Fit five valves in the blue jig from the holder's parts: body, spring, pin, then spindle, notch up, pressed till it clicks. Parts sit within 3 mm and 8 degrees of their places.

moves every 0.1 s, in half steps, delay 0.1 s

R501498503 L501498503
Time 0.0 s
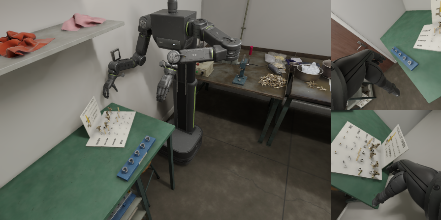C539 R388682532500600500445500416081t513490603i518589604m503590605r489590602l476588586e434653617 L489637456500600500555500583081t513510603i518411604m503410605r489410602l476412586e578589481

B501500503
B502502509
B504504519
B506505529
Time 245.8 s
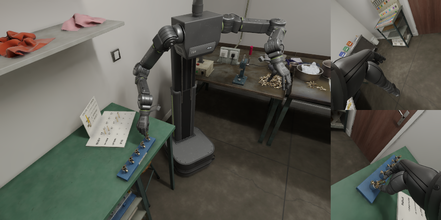C539 R459691439500600500475500403009t512524605i513555606m506536562r492534555l482532550e449640535 L645637468500600500456500590081t513510603i518411604m503410605r489410602l476412586e668589558

R493476480
R492496477
R494510483
R496516491
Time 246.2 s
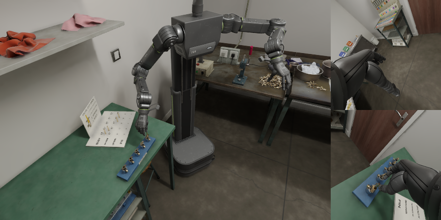C539 R459690435500600500475500403009t512524605i513555606m506536562r492534555l482532550e448639532 L645637468500600500456500590081t513510603i518411604m503410605r489410602l476412586e668589558

R498518499
R499518502
R498516503
R499512502
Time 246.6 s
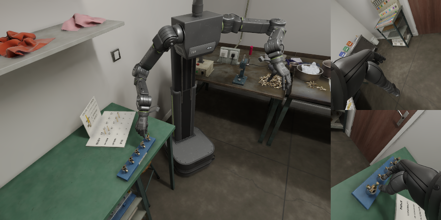C539 R458693435500600500475500403009t512524605i513555606m506536562r492534555l482532550e449640531 L645637468500600500456500590081t513510603i518411604m503410605r489410602l476412586e668589558

R499508502
hold
hold
hold
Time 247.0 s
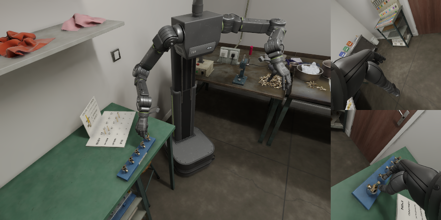C539 R458694435500600500475500403009t512524605i513555606m506536562r492534555l482532550e449640531 L645637468500600500456500590081t513510603i518411604m503410605r489410602l476412586e668589558

R501490503
R501480503
R502470501
R502468501
R500474500
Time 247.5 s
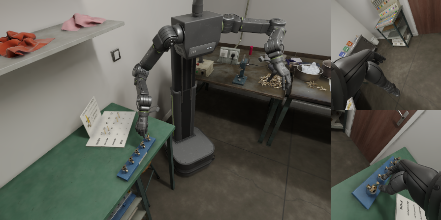C539 R459691435500600500475500403009t512524605i513555606m506536562r492534555l482532550e448640531 L645637468500600500456500590081t513510603i518411604m503410605r489410602l476412586e668589558

hold
hold
hold
hold
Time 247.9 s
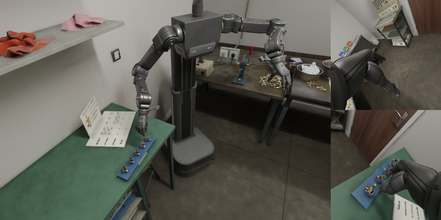C539 R459689435500600500475500403009t512524605i513555606m506536562r492534555l482532550e448639531 L645637468500600500456500590081t513510603i518411604m503410605r489410602l476412586e668589558

R507498508
R514496515
R520496521
R520498521
R514500515
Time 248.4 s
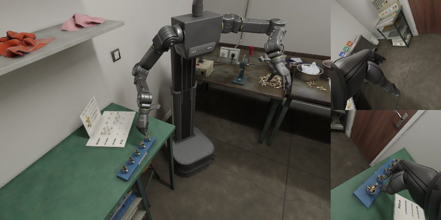C539 R461688437500600500475500403009t512524605i513555606m506536562r492534555l482532550e449640533 L645637468500600500456500590081t513510603i518411604m503410605r489410602l476412586e668589558

hold
R502500504
hold
hold
R499512502
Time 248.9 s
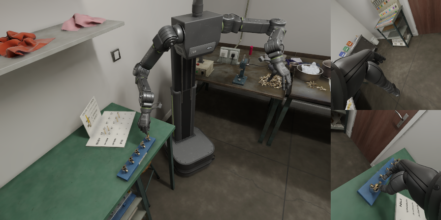C539 R462689438500600500475500403009t512524605i513555606m506536562r492534555l482532550e449640534 L645637468500600500456500590081t513510603i518411604m503410605r489410602l476412586e668589558

R499524502
R498534503
R498534503
R498526503
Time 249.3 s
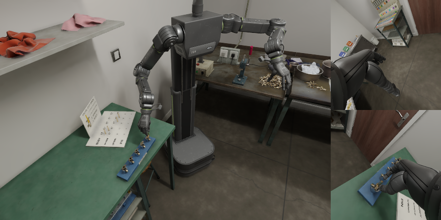C539 R462692438500600500475500403009t512524605i513555606m506536562r492534555l482532550e450641534 L645637468500600500456500590081t513510603i518411604m503410605r489410602l476412586e668589558

hold
hold
Rt500503500i500496500
Rt500506500i500494500
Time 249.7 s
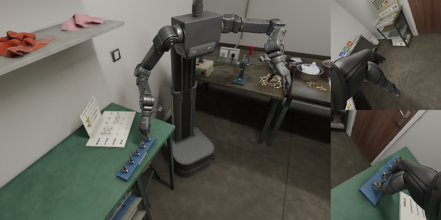C539 R462695438500600500475500403009t512524605i513555606m506536562r492534555l482532550e451642534 L645637468500600500456500590081t513510603i518411604m503410605r489410602l476412586e668589558

Ri501494500
Rt500505500i501493500
Rt500505500i501494500
Rt500505500i501493499
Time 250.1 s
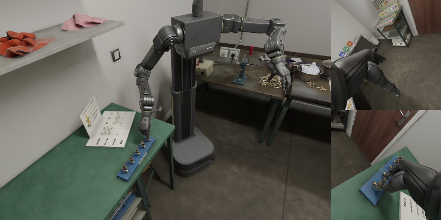C539 R462695438500600500475500403000t513530605i513548606m506536562r492534555l482532550e451642534 L645637468500600500456500590081t513510603i518411604m503410605r489410602l476412586e668589558

Rt501504499i501495498
Rt501506497i501493497m500500498r500500498l500501499
Rm500500497l500501498
R496498502r500500497
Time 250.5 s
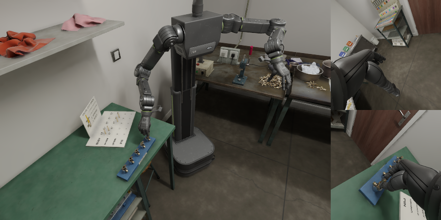C539 R462695438500600500475500403000t513531604i514546606m506536561r492534554l482533549e451642534 L645637468500600500456500590081t513510603i518411604m503410605r489410602l476412586e668589558

R491498504i501494498m500500497l500500498
R488498505
R485498505t500505499m500500498r500501498l500501498
hold
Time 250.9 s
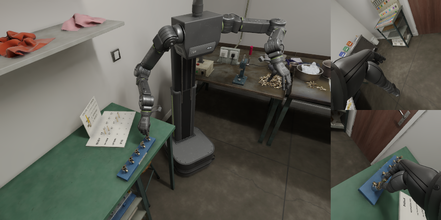C539 R461695438500600500475500403000t513531604i514546606m506536558r492534552l482533547e450641534 L645637468500600500456500590081t513510603i518411604m503410605r489410602l476412586e668589558

R494500503
hold
hold
hold
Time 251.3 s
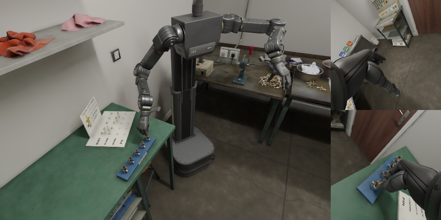C539 R460695439500600500475500403000t513530605i514546606m506536557r492535551l482534546e450641535 L645637468500600500456500590081t513510603i518411604m503410605r489410602l476412586e668589558

R499492502
R499484502
R499480502
R499478502
R499478502
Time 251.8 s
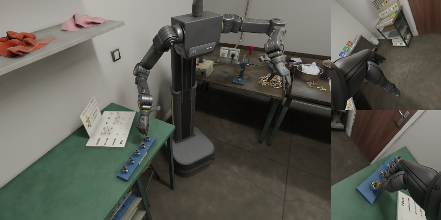C539 R460693439500600500475500403000t513530605i514546606m506536557r492535551l482534546e449640535 L645637468500600500456500590081t513510603i518411604m503410605r489410602l476412586e668589558

R497478501
R499482502
hold
hold
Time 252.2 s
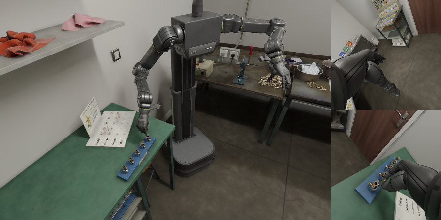C539 R460690439500600500475500403000t513530605i514546606m506536557r492535551l482534546e448639535 L645637468500600500456500590081t513510603i518411604m503410605r489410602l476412586e668589558

hold
hold
R488492481
R476488458t501506498i501495498m500500499e481490457
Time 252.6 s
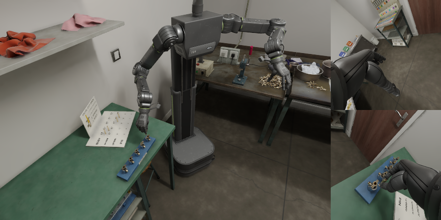C539 R459689437500600500475500403000t513530605i514546606m506536557r492535551l482534546e448639534 L645637469500600500456500590081t513510603i518411604m503410605r489410602l476412586e668589558

R457490429
R447496412
R448498415
R457500429
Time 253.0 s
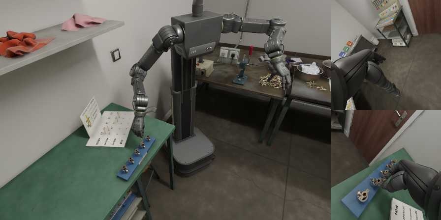C539 R451689424500600501476501403000t513531604i514547606m506536557r492535551l482534546e445637523 L645637468500600500456500590081t513510603i518411604m503410605r489410602l476412586e668589558

R472498456
R485496478499500502500
R494496494
hold
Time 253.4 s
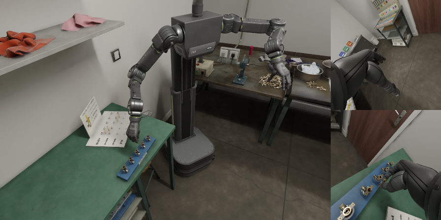C539 R449689420500600501476501403000t513531604i514547606m506536557r492535551l482534546e444636517 L645637468500600500456500590081t513510603i518411604m503410605r489410602l476412586e668589558

hold
hold
R498502487515500497500
R494504474533500496500
R489508455550498494500
